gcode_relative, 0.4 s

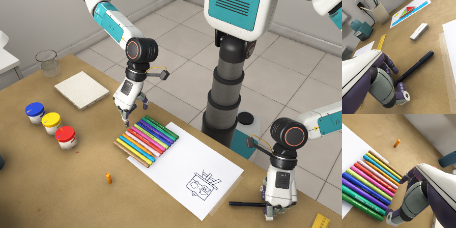R 422 -99 70, -20 1 -98, 98 -3 -21, 43, tips 15 5 121, 15 90 121, 6 36 86, -8 31 78, -18 32 70. L 400 364 4, 1 -3 -100, -85 -52 0, 10, tips 18 -27 104, 17 -68 105, 6 -36 86, -8 -31 75, -18 -31 68. Camera 838 385 739, -53 -43 -72, -64 77 1

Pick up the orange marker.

T1 G91 G1 X0.0 Y0.0 Z0.0 A0.0 B0.0 C0.0 S43.1
T2 G91 G1 X0.1 Y0.0 Z49.5
T2 M100 (ring) 0.0 -0.4 1.4
T2 M100 (little) -0.4 -1.0 2.2
